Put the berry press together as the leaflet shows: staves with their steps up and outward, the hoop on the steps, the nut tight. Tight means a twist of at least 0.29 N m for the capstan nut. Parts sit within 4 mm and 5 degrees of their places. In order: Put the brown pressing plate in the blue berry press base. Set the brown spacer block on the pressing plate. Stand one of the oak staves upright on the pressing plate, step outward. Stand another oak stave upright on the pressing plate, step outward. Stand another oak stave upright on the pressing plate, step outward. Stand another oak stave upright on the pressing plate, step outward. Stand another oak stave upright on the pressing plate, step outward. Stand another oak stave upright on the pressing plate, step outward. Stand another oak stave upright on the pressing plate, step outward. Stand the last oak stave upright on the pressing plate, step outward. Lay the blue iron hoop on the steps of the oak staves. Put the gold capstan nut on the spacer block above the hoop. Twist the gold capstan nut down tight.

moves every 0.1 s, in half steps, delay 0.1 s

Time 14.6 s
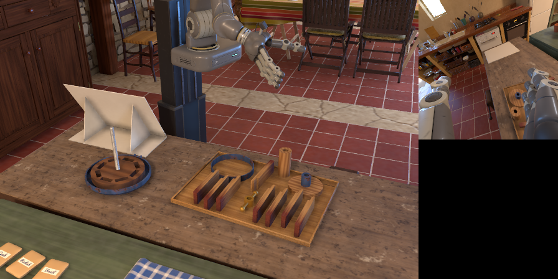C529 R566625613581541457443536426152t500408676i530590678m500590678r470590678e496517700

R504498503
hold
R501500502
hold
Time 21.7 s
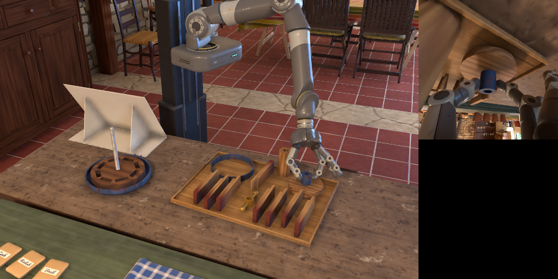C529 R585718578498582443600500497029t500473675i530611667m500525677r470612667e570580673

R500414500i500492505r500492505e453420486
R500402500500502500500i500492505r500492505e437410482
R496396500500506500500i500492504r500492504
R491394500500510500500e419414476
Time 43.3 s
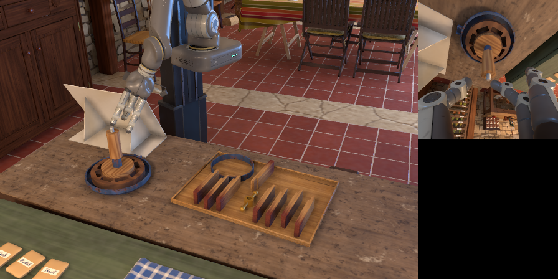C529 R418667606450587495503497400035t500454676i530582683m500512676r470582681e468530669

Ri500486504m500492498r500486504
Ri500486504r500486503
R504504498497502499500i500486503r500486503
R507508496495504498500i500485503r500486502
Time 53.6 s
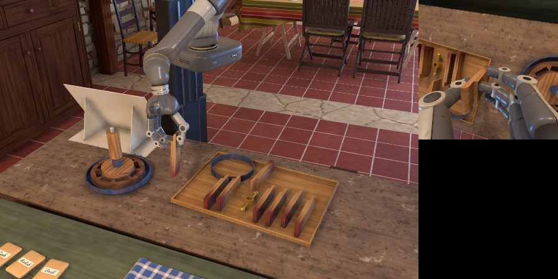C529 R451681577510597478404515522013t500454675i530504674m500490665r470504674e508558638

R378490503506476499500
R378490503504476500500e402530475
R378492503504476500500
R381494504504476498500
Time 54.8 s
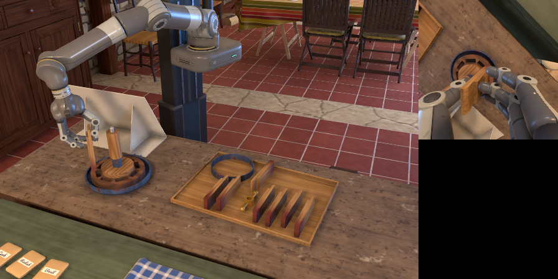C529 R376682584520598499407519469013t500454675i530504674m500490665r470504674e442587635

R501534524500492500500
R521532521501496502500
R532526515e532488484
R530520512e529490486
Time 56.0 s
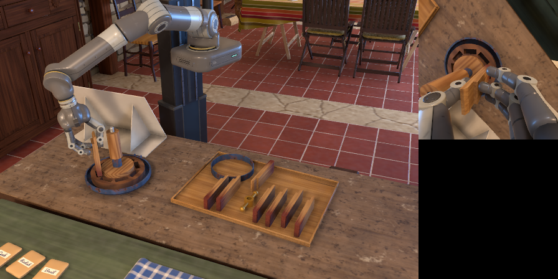C529 R381693591520598501408519464013t500454675i530504674m500490665r470504674e448585633

Rt500514501
Rt500515500
Rt500517498
Rt500517496
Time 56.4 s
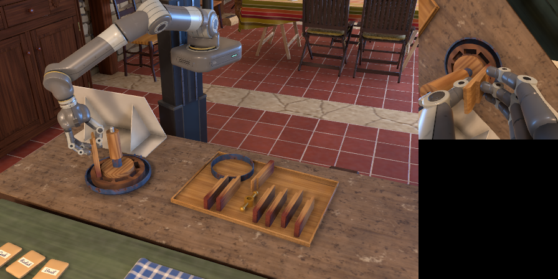C529 R381693591520598501408519464011t500460678i530504674m500494667r470504674e448585633

Rt500513496m500490493
hold
hold
hold
R501498497508500503500
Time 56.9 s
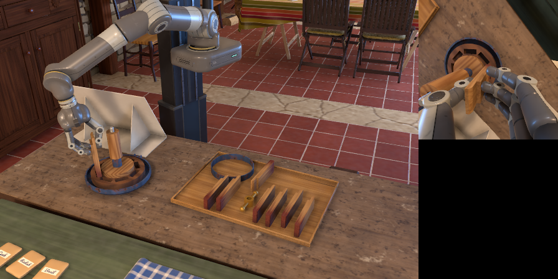C529 R381693591520598501408519464011t500460677i530504674m500495667r470504674e448585633

R502498495516498505500
R504498489517498507500
R503500492516498505500
R501502497
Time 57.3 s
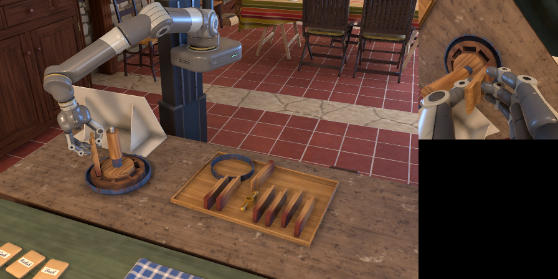C529 R382692590516598509408518465011t500460677i530504674m500495667r470504674e449589631

R500506500503500501500
R498508501
R500508500
R501504497
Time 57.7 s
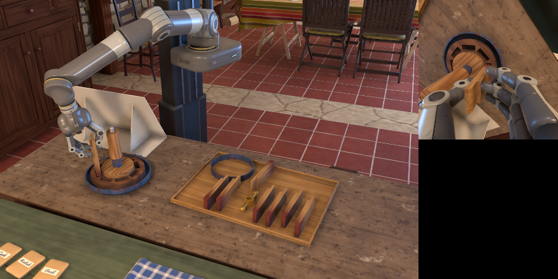C529 R382694590515598514408519466011t500460677i530504674m500495667r470504674e449592630

R503502496
R503500496
R503502496
R499504503496500500500
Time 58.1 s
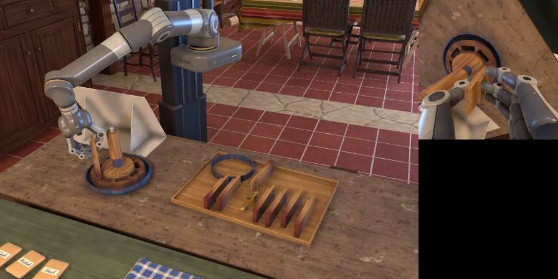C529 R382695589515598514408519466011t500460677i530504674m500495667r470504674e449593630

R498508510490500498500
R499510516489500496500
R497512517490500498500
R497512513492500497500
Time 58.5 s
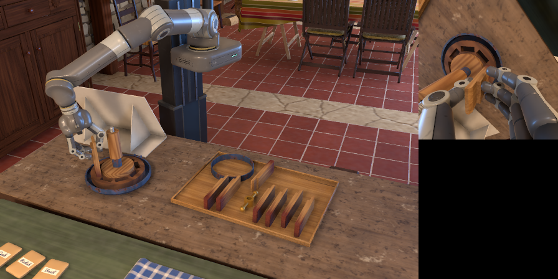C529 R382696591516598508408518464011t500460677i530504674m500495667r470504674e449590630

R499508507495500498500
R498504505497500499500
hold
hold
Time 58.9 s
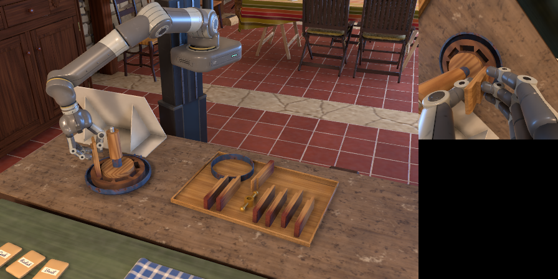C529 R381698593517598504409518464011t500460677i530504674m500495666r470504674e448588632

R502502499t500493500m500506505
Rt500488500m500508506
Rt500483499m500511506
R500502500t500489499m500509505
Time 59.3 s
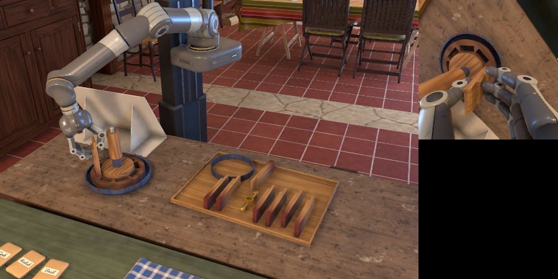C529 R381698592518598504409518464023t500454677i530504674m500500671r470504674e448588631

R500500500t500499499m500504503
Rt500505500m500500502
Rt500507500m500498500
hold
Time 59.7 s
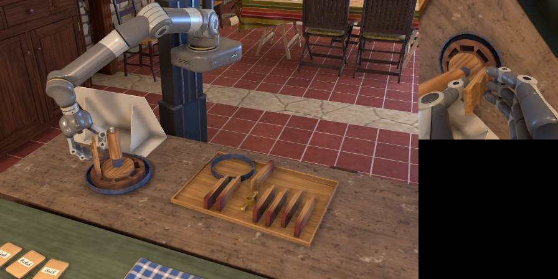C529 R381699592517598504409518464031t500450676i530504674m500505674r470504674e448589631

hold
hold
hold
R500484500
R500464500
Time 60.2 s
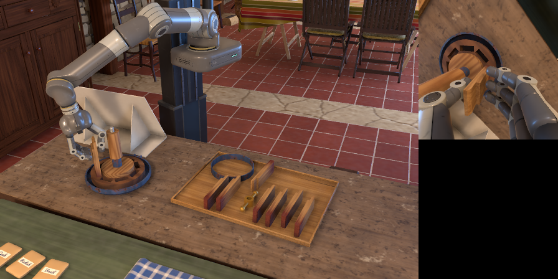C529 R381697592517598504409518464028t500453676i530504674m500504674r470504674e448588632

R503440501500498500500
R504422503500496500500
R513412498499490503500
R525412496496482504500e542436508
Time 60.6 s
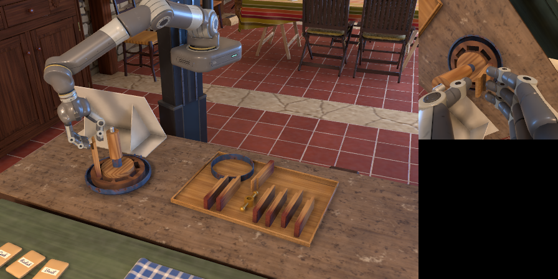C529 R382682592516599504410516460028t500453676i530504674m500504674r470504674e452577634

R551428495494472505500
R575446494493464508500
R598468491493458508500
R616486486494456510500
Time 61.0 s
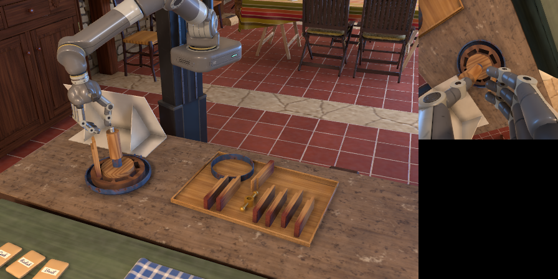C529 R395670591511599501420509441028t500453676i530504674m500504674r470504674e463565636

R625496486494456510500
R628498487494456510500
R628502487495456512500
R626506488496456511500
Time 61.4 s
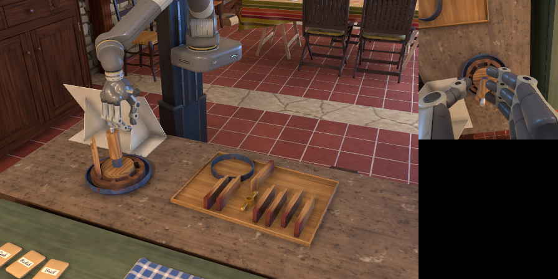C529 R422669589503600497444499417028t500453676i530504674m500504674r470504674e483550642

R625510486497458513500e581472529
R625512486497458513500e579478528
R626516488499456512500e572484529
R624518489499456512500
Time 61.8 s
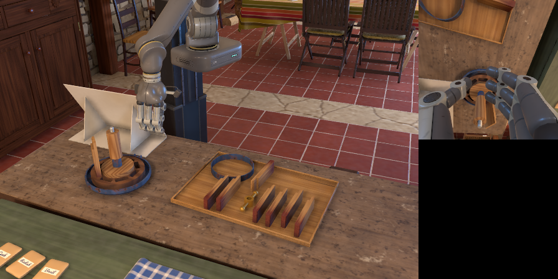C529 R453672586494600494479493403028t500453676i530504674m500504674r470504674e504542651

R623522487500458513500
R625524486500458513500
R623528487501456515500
R622530488503456514500
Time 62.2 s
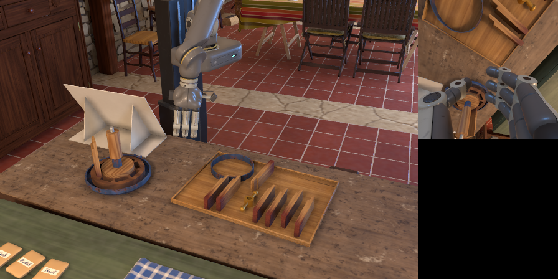C529 R480677583486599490513492401028t500453676i530504674m500504674r470504674e520542656

R622532488503458514500
R622536488503458514500
R620540489504458516500
R617544488505458515500
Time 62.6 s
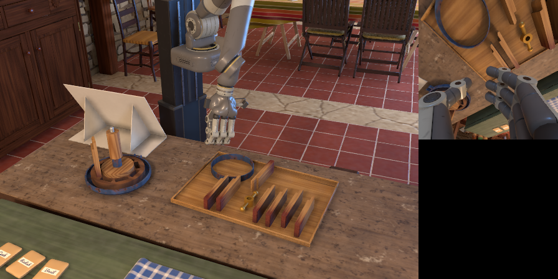C529 R506685581478597487544498410028t500453676i530504674m500504674r470504674e536550659

R617550488505458515500e581558511
R612554491506460517500
R606558492506462517500
R596562490507464514500
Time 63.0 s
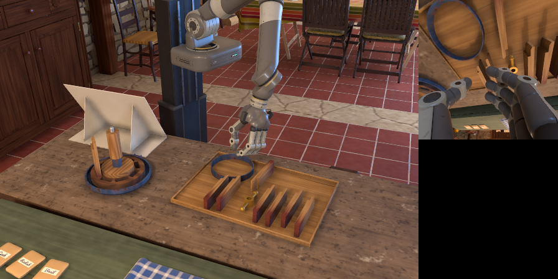C529 R531697579470594484569510428028t500453676i530504674m500504674r470504674e553564661

R574564492505470511500
R555564495504478507500
R532556497502488504500
R515544499
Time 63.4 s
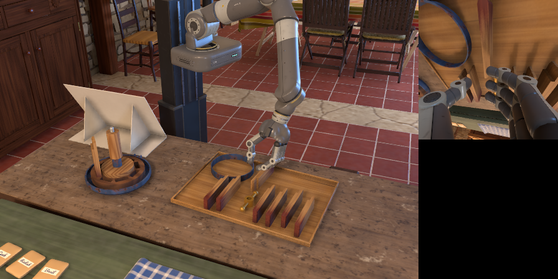C529 R544709578466592482579518441028t500453676i530504674m500504674r470504674e560575660

R503524501499498498500
hold
R498500501
hold
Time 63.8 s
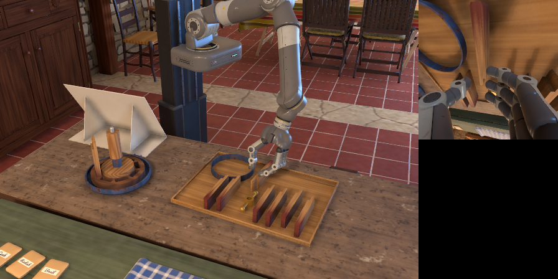C529 R545713578467593482580517442028t500453676i530504674m500504674r470504674e561580659

hold
hold
hold
R499498498
hold
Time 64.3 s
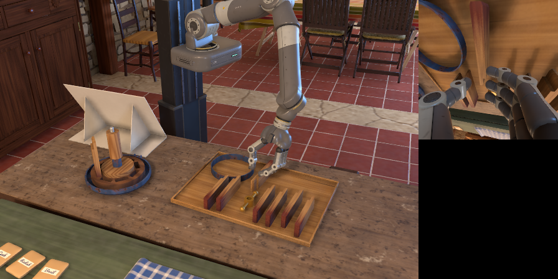C529 R545713577467593482580517442028t500453676i530504674m500504674r470504674e561580659

hold
hold
R500508500
R501516502
R501524502
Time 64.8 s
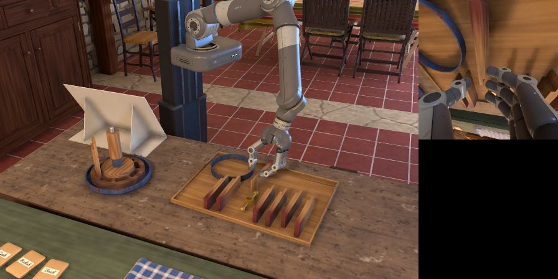C529 R545715577467593482580517442028t500453676i530504674m500504674r470504674e561581659

R501526502
R500528500
R500530500
R502528499
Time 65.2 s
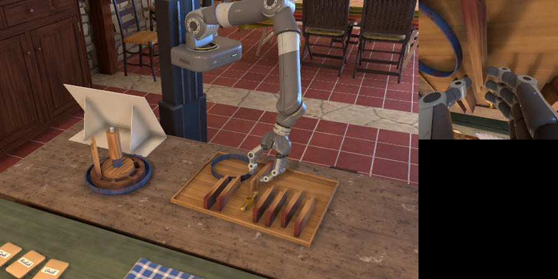C529 R545721577467593482579517442028t500453676i530504674m500504674r470504674e562586657

R504524498
R504518498
R504514498
R502508499
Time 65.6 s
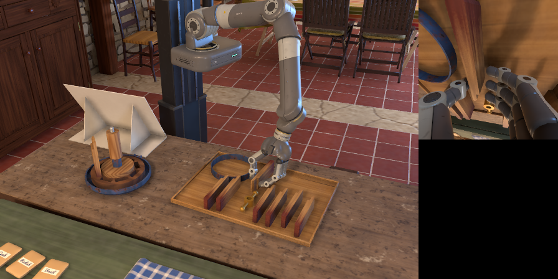C529 R545725577467593482580517442028t500453676i530504674m500504674r470504674e562589656

hold
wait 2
Rt500506500m500489494
hold
Rm500489493
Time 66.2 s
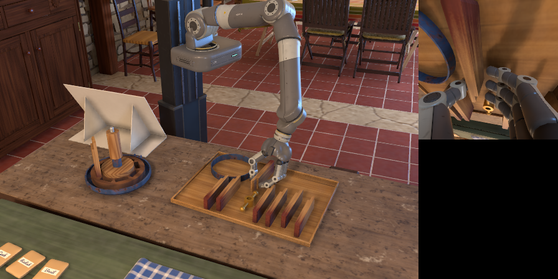C529 R546726577467593482580517442022t500455676i530504674m500500671r470504674e562590656

Rt500504500m500489493
Rt500505500m500489493
Rt500507500m500489493
Rt500510499m500490492
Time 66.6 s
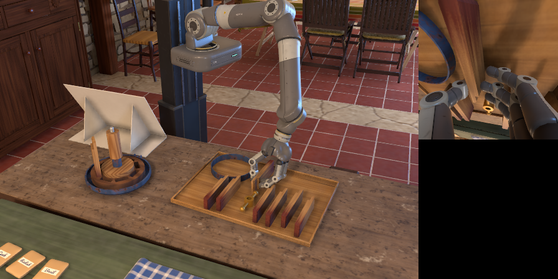C529 R546726577467593482580517442013t500457676i530504674m500493667r470504674e562590656

Rt500512498m500490492
Rt500514497
Rt500516496
hold
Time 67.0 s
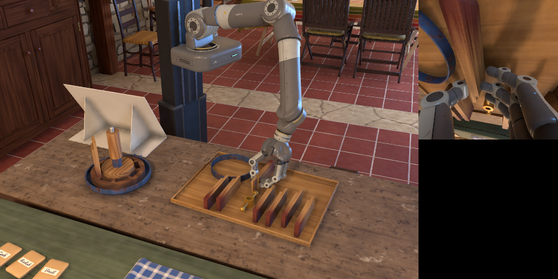C529 R546726577467593482580517442012t500458676i530504674m500493667r470504674e562590656

hold
R500486500t500501500m500493495
R501472502
R502460504502500499500
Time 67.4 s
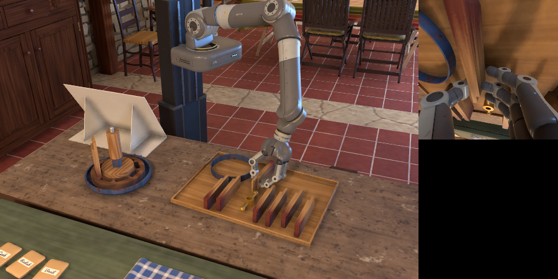C529 R546724577467593482580517442012t500458676i530504674m500494667r470504674e562587657

R504454507505500497500
R506448508514500493500t500503500m500495497
R508444512521500487500m500495497e457448481
R512440514529500481500e443448471
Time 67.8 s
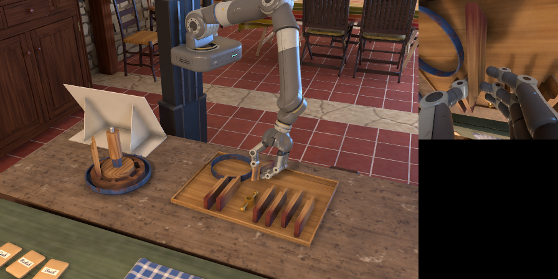C529 R547714579471595488580518443013t500456676i530504674m500492666r470504674e557577655

R515436521536500478500
R520430526538500474500
R521428532540502473500
R523424533541502475500
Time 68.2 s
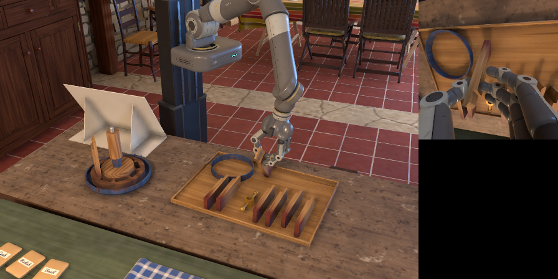C529 R551700585487598513584518448013t500456676i530504674m500492665r470504674e542566648

R524428535539500476500
R522438531532500479500
R517452525523500484500
R511474513515500490500
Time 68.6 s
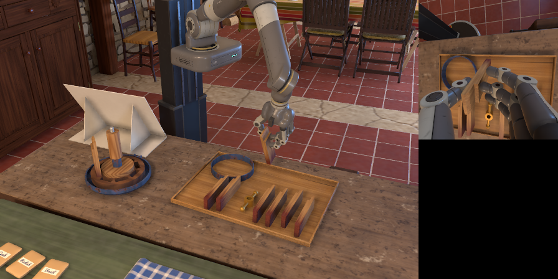C529 R555685593502593536586517452013t500456676i530504674m500492665r470504674e533563644

R504492504
hold
hold
hold
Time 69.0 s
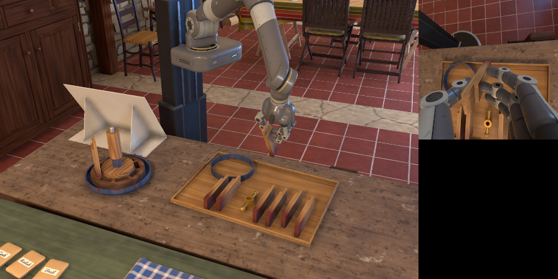C529 R557683594504591541587517453013t500456676i530504674m500492666r470504674e532564643

hold
R500500500
R501500502
hold
hold
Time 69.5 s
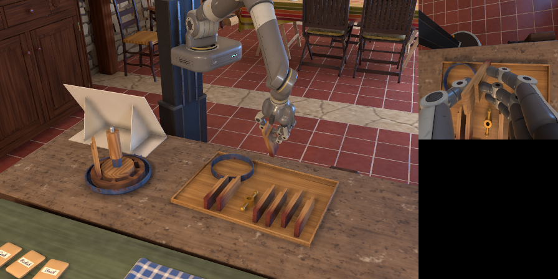C529 R557684594504591541587517453013t500456676i530504674m500492666r470504674e532564643

R500500500
hold
R486500498499504503500t500503500m500495497
R459498494501510506500m500494496
R430498490500514509500
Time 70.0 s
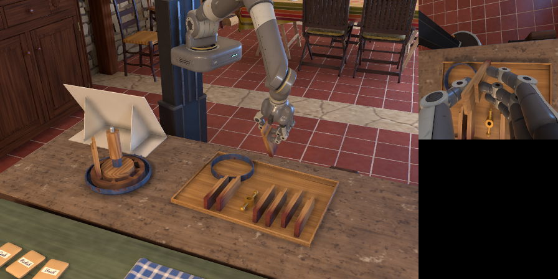C529 R555684594504591540586518451013t500456677i530504674m500492665r470504674e532563643

R406498487500520513500t500503500
R392498485499524516500
R382498483499526516500t500503500
R377496481497528517500e473496491
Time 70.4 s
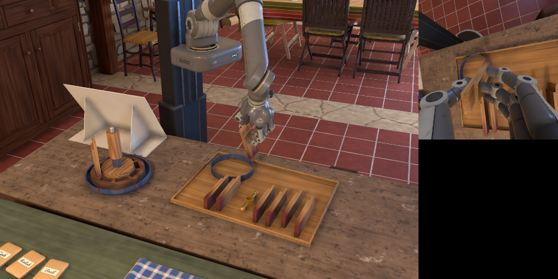C529 R530683590501592539572526436013t500455677i530504674m500491665r470504674e524561641

R375496482497528517500e475500490
R375496482497528517500
R375496482497528517500
R373496483496528515500
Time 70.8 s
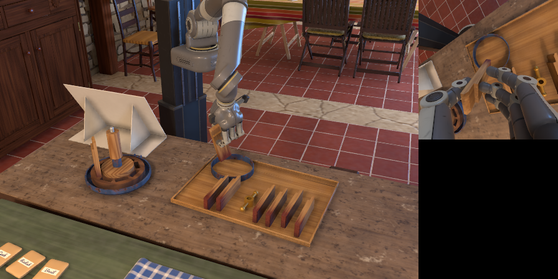C529 R502682585498593537553532422013t500455677i530504674m500491665r470504674e517561638

R373496483496528515500
R373496483496528515500
R373496483496528513500
R373494483496530513500
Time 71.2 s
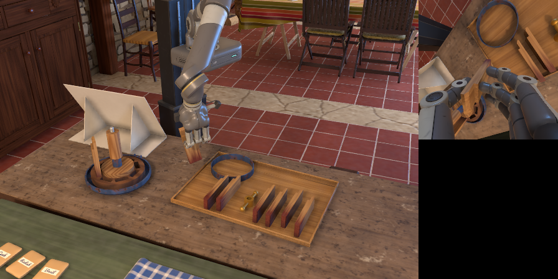C529 R474682581497594535531534411013t500455677i530504674m500491665r470504674e507564634

R372494486496530513500e453524479
R372494486495530512500e449526479
R374494485493530513500
R369494485493530513500
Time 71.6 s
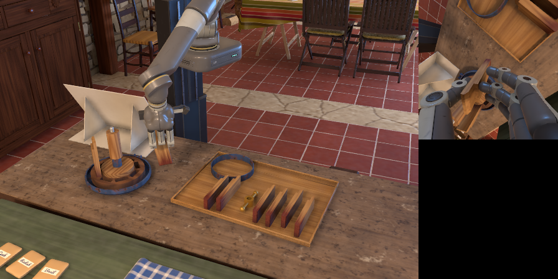C529 R449680578496594533509533406013t500455677i530504674m500491665r470504674e498568630

R372494486492530511500
R371494484492530511500
R373496483491530509500
R377504483491528509500
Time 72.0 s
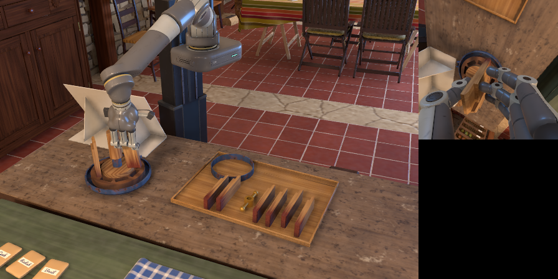C529 R417679573496596528481527406013t500455677i530504674m500491665r470504674e477578626

R385512481491528509500
R407522484492524506500
R435532495494518505500
R464534509494514505500
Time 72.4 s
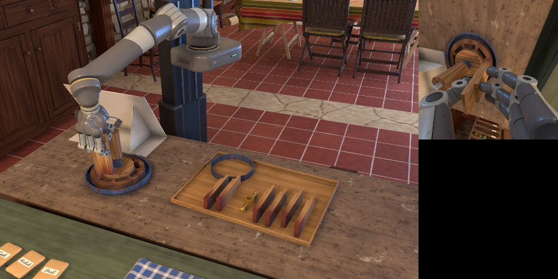C529 R396684570497597525463522410013t500455677i530504674m500491665r470504674e461591626

R492532524
R509528531498502501500
R515524530e530484496
R514516524
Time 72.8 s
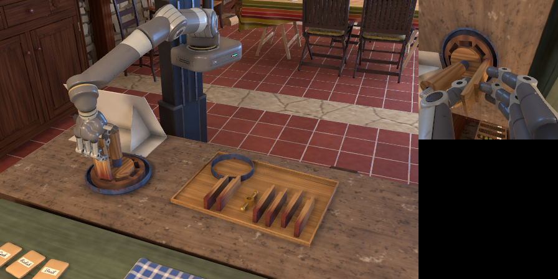C529 R396691576497597523460520411013t500455677i530504674m500491665r470504674e464589625

R509510518
R505506511
hold
hold
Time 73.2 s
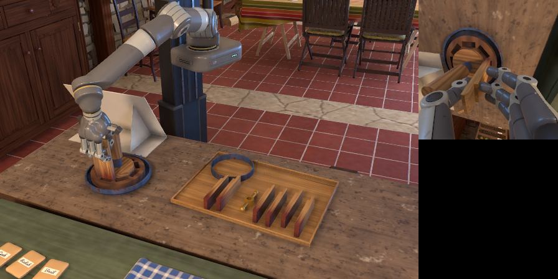C529 R397693579496597523460519410013t500455677i530504674m500491665r470504674e466587625

hold
hold
Rt500508498m500494495
Rt500511497m500492494
Rt500513497
